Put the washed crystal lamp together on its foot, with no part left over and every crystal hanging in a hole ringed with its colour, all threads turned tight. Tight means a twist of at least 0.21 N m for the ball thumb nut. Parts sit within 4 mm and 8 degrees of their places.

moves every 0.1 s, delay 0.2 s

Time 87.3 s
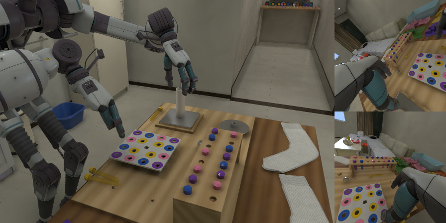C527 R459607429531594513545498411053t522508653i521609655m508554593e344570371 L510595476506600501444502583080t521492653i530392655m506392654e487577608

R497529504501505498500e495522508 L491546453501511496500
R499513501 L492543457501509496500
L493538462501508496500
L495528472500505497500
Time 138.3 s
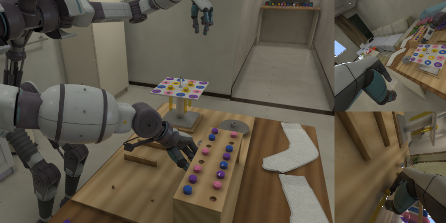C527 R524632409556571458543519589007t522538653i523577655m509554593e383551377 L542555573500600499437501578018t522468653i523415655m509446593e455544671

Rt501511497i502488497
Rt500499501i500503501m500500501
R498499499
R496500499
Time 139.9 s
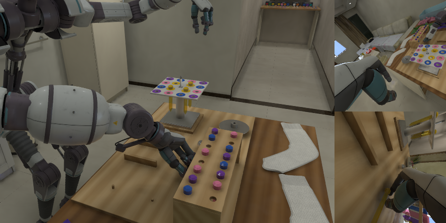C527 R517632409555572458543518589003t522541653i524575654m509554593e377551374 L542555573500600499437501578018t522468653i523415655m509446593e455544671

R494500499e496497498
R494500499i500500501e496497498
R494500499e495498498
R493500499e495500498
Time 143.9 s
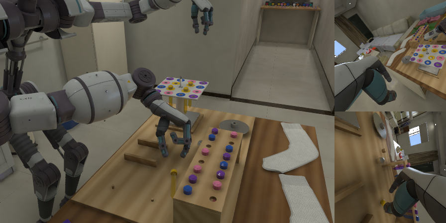C527 R505622423496577436600501495020t522530653i523587654m509554593e392572388 L542555573500600499437501578018t522468653i523415655m509446593e455544671

R501506496
R501513490500501499500
R500520484
R499522482
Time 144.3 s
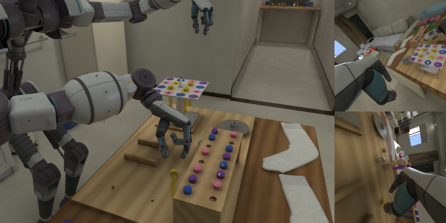C527 R506625421496577436600501495020t522530653i523587654m509554593e391573388 L542555573500600499437501578018t522468653i523415655m509446593e455544671

R499520484e491503496
R499515488
R500507493
hold
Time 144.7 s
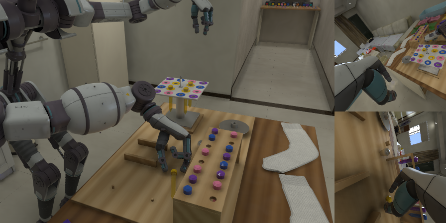C527 R506632415496577436600500494020t522530653i523587654m509554593e388575386 L542555573500600499437501578018t522468653i523415655m509446593e455544671

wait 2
Rt500503500
Rt500506500i500497501
hold
Rt500506500i500496500
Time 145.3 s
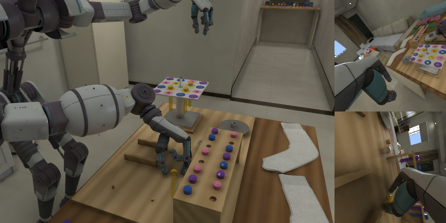C527 R506633414497577436600500494020t521530653i523587654m509554593e387575386 L542555573500600499437501578018t522468653i523415655m509446593e455544671

Rt500505500i501493500
Rt500504500i501493500
Rt500505500i501493500
Rt500505500i501491499
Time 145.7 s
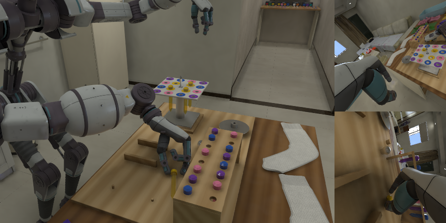C527 R506633414497577436600499495011t521538653i523584656m509554593e387575386 L542555573500600499437501578018t522468653i523415655m509446593e455544671

Ri502490499
Rt500505500i502490499
Rt500503499i501493498
Rt501507498i502489497m500500497
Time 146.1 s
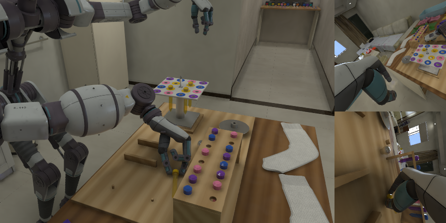C527 R506633414497577436600499495005t522542654i523580656m509554593e387575386 L542555573500600499437501578018t522468653i523415655m509446593e455544671

Rt501511496i502485495m500499496
Rt501512496i503484495
R499501500t501512496i503483495m500500496
R499493500m500500496
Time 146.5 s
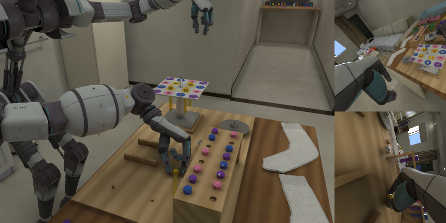C527 R506633414497577436600499495003t522543653i523579656m509554590e387575386 L542555573500600499437501578018t522468653i523415655m509446593e455544671

R499481502502500501500i502484496m500500496
R500463510506497500500t501510497i502487497m500500496
R501451519511494500500t501507498i501491498m500500496e497478490
R501445530517490500500i501492498m500500496e496476489
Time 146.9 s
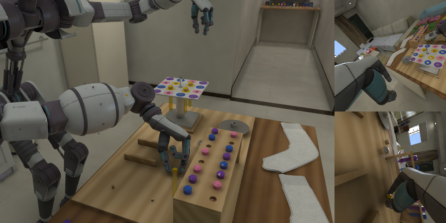C527 R506628415497578437600500495003t522542653i523578655m509554585e387572385 L543555573500600499437501578018t522468653i523415655m509446593e455544671

R502444537520489501500t501509498i501491498m500501497e498477491
R502445542523488502500t501511497i501490497m500501498e501482495
R503446544524487504500t501512497i502489497m500501498e504483497
R503448544525486505500t501513496i502487496e508486500
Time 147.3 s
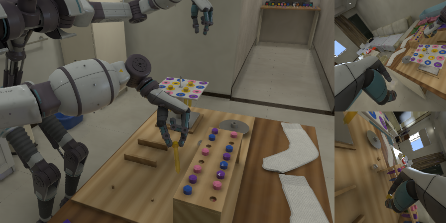C527 R506607428504590456600500508004t522541653i523578656m509555581e386564382 L542555573500600499437501578018t522468653i523415655m509446593e455544671

R503450546526486506500t501514496i502486496m500501499e513488504
R504451546526486507500
R505452548526485508500t502513496
R506455549526485510500
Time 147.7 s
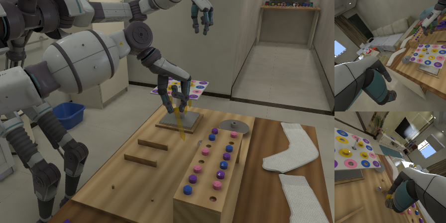C527 R507587447503599489596500527004t521542653i523577656m509556579e391559383 L542555573500600499437501578018t522468653i523415655m509446593e455544671

R506457551525485511500
R507458552524485513500
R507461554523486513500
R507464557522486514500e542499537
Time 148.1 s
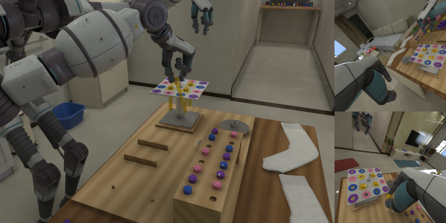C527 R509569468489597521588500547004t522542653i523577656m509556579e404558391 L542555573500600499437501578018t522468653i523415655m509446593e455544671

R506470559520487514500
R507480560518488514500t502511497i502488497
R506496558515489513500t502513497
R505518545513490512500i502487496
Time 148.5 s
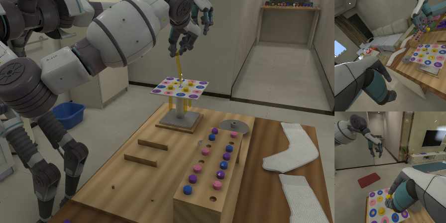C527 R510555492465583543578500563004t522542653i523577656m509556579e420559407 L542555573500600499437501578018t522468653i523415655m509446593e455544671

R504533528511492510500t501510497i501490497
R502536511507495507500t501508498i501491498e503523515
R500525503t501507498i501492498
R499512500t501509498i501491498
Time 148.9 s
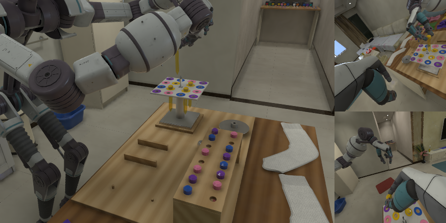C527 R512562508447568551569500572005t522542653i523578656m509556579e427568420 L543555574500600499437501578018t522468653i523415655m509446593e455544671

Rt501508498i501492498
Rt501507498m500499501
Rm500499502
hold
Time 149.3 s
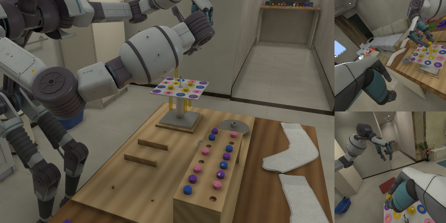C527 R511566509446567551568500573005t522542654i523578656m509556579e427570420 L542555573500600499437501578018t522468653i523415655m509446593e455544671

Ri501493498
R500501499
R500509499
R500519498
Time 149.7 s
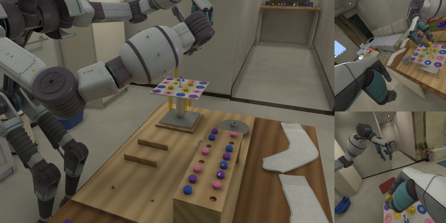C527 R512566509446567551568500573005t522541653i523578656m509555581e427570420 L543555573500600499437501578018t522468653i523415655m509446593e455544671

R500531498
R500538499
R499542500
R499540500e492518501
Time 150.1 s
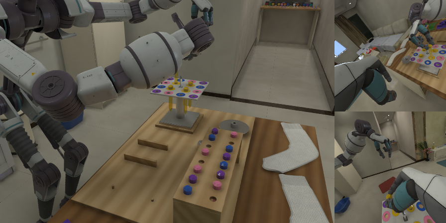C527 R512575508446567551568500573005t522541653i523578656m509555581e425576420 L542555573500600499437501578018t522468653i523415655m509446593e455544671

R499533500e493513501
R500523500e495509501
R500513500
hold
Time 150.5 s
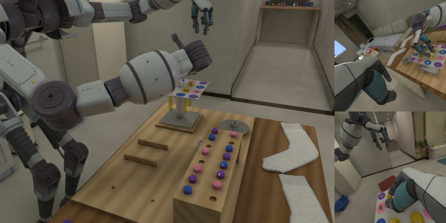C527 R511590508446567551568500573005t522541653i523578656m509555581e422582421 L543555573500600499437501578018t522468653i523415655m509446593e455544671

R500500500
hold
hold
R500499500t501504499i501496499
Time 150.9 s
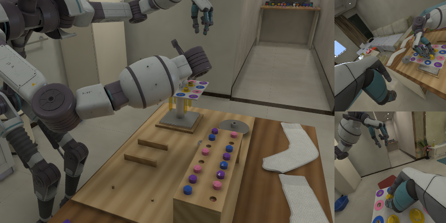C527 R511592508446567551568500573005t522541653i523578656m509555581e422582421 L542555573500600499437501578018t522468653i523415655m509446593e455544671

Rt500499500i500499500
R500498500i500501500
R500497500t500499500
R500491500i500501500
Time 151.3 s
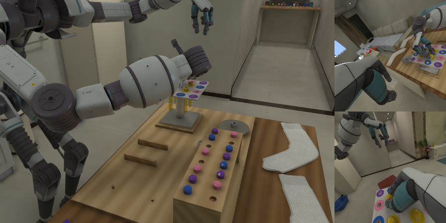C527 R511592508446567551568500573007t522540654i523579656m509555581e422582421 L542555573500600499437501578018t522468653i523415655m509446593e455544671

R501483499t500499500i500501500
R504469498498503498500t500495500i499505500m500500501
R509460495495506495500t500491500i499507499m500501504
R523464487491509492500t500489500i499508499m500501505e506467488
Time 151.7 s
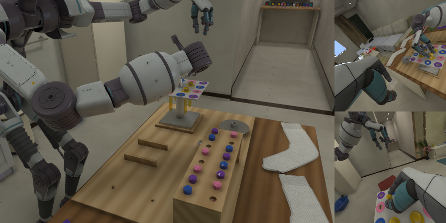C527 R512585508447568551569500572009t521539654i523581656m509555581e423579420 L543555573500600499437501578018t522468653i523415655m509446593e455544671

R538478479489512490500t500490500i499507499m500500505e509466492
R549498475487514489500m500501504e509471497
R552513474485515489500m500500503e507479500
R552523475483516489500m500500503e507482502
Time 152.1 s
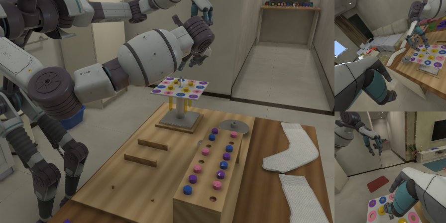C527 R526576500464580547579500561025t521527654i522590655m509556587e426567417 L542555573500600499437501578018t522468653i523415655m509446593e455544671

R550529476482517489500e506486503
R548533478481517489500m500500502
R546537478480517490500m500500502
R544541480480516491500
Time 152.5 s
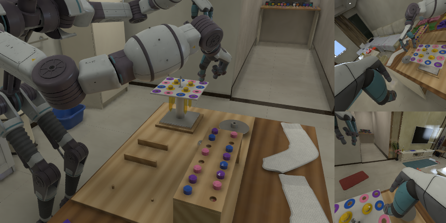C527 R547587490484593532591501542027t521526654i522591655m509555590e429560419 L542555573500600499437501578018t522468653i523415655m509446593e455544671

R541545482481515493500m500499502
R535546485483514494500e513499521
R527543489486512495500e512501520
R517534494489508496500m500500501
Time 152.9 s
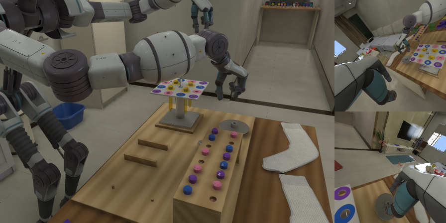C527 R563604481497599510598501522027t521526654i522591655m509555592e435559427 L543555573500600499437501578018t522468653i523415655m509446593e455544671

R507524497493505498500
R502513500
hold
hold
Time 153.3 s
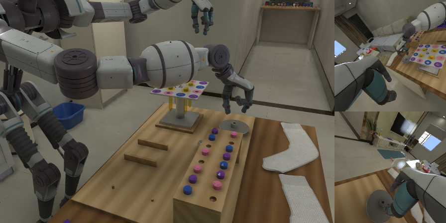C527 R568614479500600500599500513027t521526654i522591655m509555593e437560432 L542555573500600499437501578018t522468653i523415655m509446593e455544671

hold
hold
hold
hold
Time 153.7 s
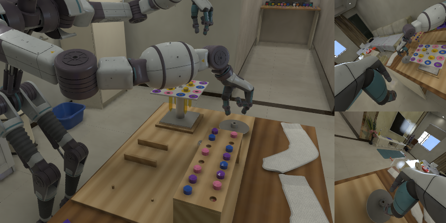C527 R568614479500600500599500513027t521526654i522591655m509555593e437560432 L542555573500600499437501578018t522468653i523415655m509446593e455544671

hold
hold
hold
hold
R500508500
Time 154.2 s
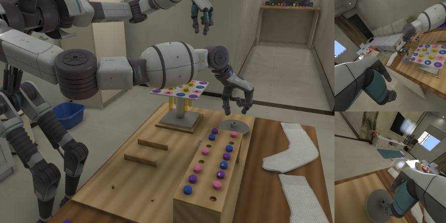C527 R568614479500600500599500513027t521526654i522591655m509555593e437560432 L542555573500600499437501578018t522468653i523415655m509446593e455544671

R500517500499500500500
R500526501
R500528501
R500527500
R500520500
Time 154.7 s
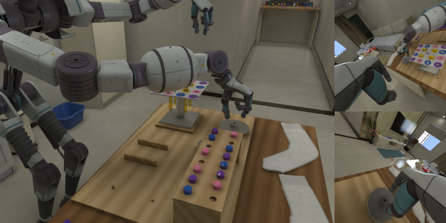C527 R568621479500600499599500513027t521526654i522591655m509555593e436564434 L542555573500600499437501578018t522468653i523415655m509446593e455544671

R500511501
hold
hold
R500502500i500499500
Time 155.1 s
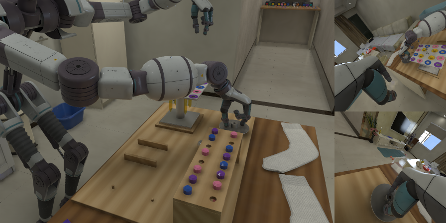C527 R568628479500600499599500513027t521526654i522591655m509555593e436567435 L542555573500600499437501578018t522468653i523415655m509446593e455544671

hold
Rt500504500i500497500
Rt500506500i500495500
hold
Rt500506500i501495500
Rt500505500i501495500
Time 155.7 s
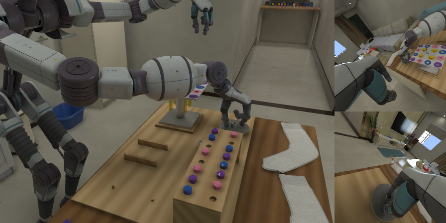C527 R568627479500600499599500513022t521529654i522588655m509555593e436567435 L542555573500600499437501578018t522468653i523415655m509446593e455544671

Rt500505500i501495500
Rt500506499i500495500
Rt500506500i499500500
Rt500505500
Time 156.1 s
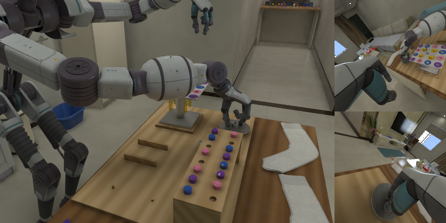C527 R568627479500600499599500513015t521533654i523584655m509555593e436567435 L542555573500600499437501578018t522468653i523415655m509446593e455544671

Rt500504500i500501500
Rt500505500
Rt500505500
Rt500501500i500498500
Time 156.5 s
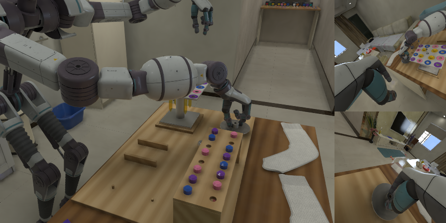C527 R568627479500600499599500513010t521539654i523584655m509555593e436567435 L542555573500600499437501578018t522468653i523415655m509446593e455544671

Rt501506498i501491498m500500498
Rt502512496i503483496m500499496
Rt502518493i503480494
R499497500t502518494m500500496
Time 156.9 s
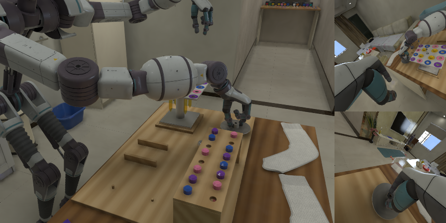C527 R568627479500600499599500513008t521541653i523583655m509555592e436567435 L542555573500600499437501578018t522468653i523415655m509446593e455544671

R500487500t502519494m500500496e501490496
R498468501500496500500i503482495m500500496e501482491
R493448502500490500500m500500496e499476485
R484437505500484500500e496475479
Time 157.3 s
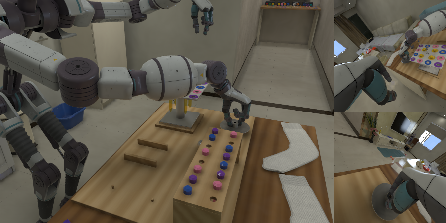C527 R568625479500600499599500514006t521541653i523582654m509554587e436564433 L543555573500600499437501578018t522468653i523415655m509446593e455544671

R476434508500480500500m500500496e494475476
R468436512501477501500e492478476
R463438514501476501500t503518494m500500496e491479477
R459441515501475501500e492480480
